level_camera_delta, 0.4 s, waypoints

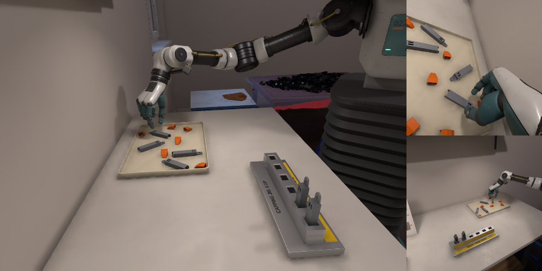R -174 313 751, 0 100 -1, -51 0 -86, 15, tips 15 25 124, 15 68 126, 6 43 74, -10 40 66, -21 39 59. Base. Camera 366, -2 44 90, 100 4 0

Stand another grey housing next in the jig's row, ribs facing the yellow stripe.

R500533500501499500501t500500500i500500500m500500500l499500500 B500500500
